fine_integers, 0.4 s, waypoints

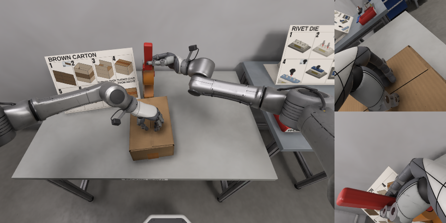R 741 74 1085, -11 99 -1, 95 10 -28, 19, tips 15 28 135, 19 60 134, 7 66 136, -11 73 132. L 518 71 899, 0 -1 -100, -10 100 -1, 23, tips 16 -33 133, 24 -71 134, 6 -72 135, -11 -74 131. Base. Head 0 52. Camera 133 0 1508, 62 0 -79, 0 -100 0
74087,7392,108461,-12713,-10671,-9081,1890,1483,2819,13464,1910,6024,13392,724,6633,13552,-1077,7341,13226,51791,7144,89947,1566,-31367,105,2258,1579,-3299,13276,2437,-7140,13446,617,-7213,13467,-1093,-7426,13136,0,0,0,-13,9023

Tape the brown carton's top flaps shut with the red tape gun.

68703,7173,109306,-11419,-12403,-10945,357,1495,7481,11252,2107,4052,12520,607,5113,12880,-1193,6121,12817,51784,7329,89463,1591,-31363,33,2769,1480,-2992,13362,2471,-7261,13485,615,-7272,13502,-1094,-7423,13139,-3,-5,-1,-14,9023
